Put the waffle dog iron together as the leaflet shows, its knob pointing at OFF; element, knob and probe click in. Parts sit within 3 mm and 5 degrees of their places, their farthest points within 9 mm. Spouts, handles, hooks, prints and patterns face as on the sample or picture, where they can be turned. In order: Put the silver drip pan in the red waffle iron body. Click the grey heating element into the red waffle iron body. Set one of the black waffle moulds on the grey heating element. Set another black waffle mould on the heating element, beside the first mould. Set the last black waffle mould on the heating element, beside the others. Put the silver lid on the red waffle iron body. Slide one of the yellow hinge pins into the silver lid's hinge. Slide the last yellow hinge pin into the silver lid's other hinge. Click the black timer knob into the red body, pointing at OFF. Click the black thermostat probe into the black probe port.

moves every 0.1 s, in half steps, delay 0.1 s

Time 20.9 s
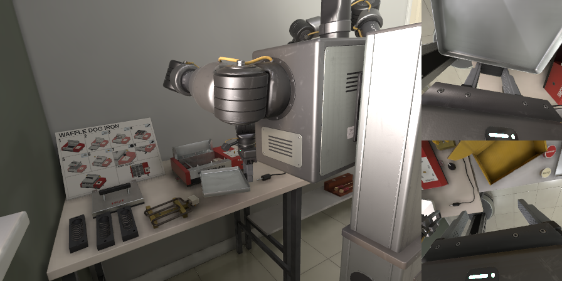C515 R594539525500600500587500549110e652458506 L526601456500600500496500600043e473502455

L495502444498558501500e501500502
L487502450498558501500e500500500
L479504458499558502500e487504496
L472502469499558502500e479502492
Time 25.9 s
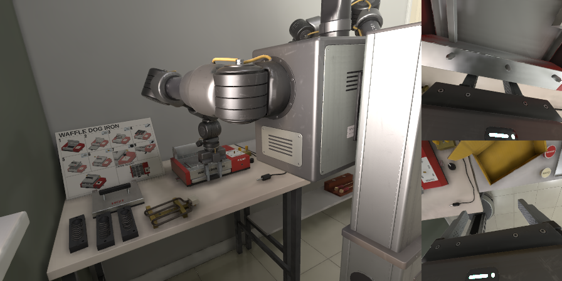C515 R594539525500600500587500549110e652458506 L492610483500600500590500543054e456508446

hold
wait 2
L501492498
L501480496
L502460492
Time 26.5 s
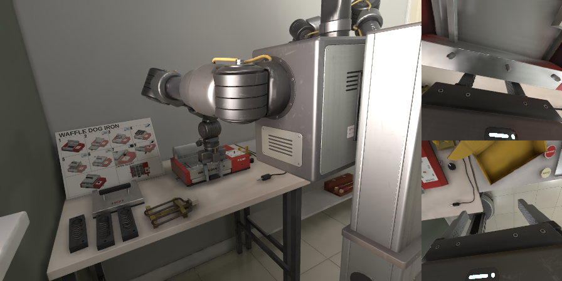C515 R594539525500600500587500549110e652458506 L492609483500600500590500543056e456507446

L503446488500502500500
L503440484500506500500
L497442474500514500500
L486460456498534499500e477458472
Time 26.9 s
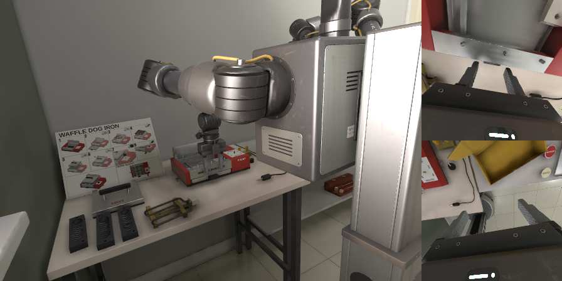C515 R594539525500600500587500549110e652458506 L492599481500600500591500542056e454500444

L474482440498556499500e465468463
L465496427498570499500e455478454
L462502422500576500500e450484448
L463504420500578500500
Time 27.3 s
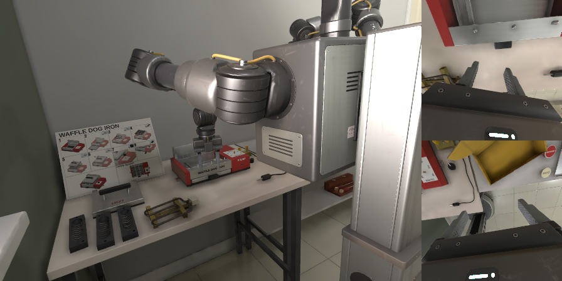C515 R594539525500600500587501549110e652458506 L487594469500600500600500507056e447493436

L461504418498578499500
L461502420498578499500
L462502422500576500500
L464506425500574500500
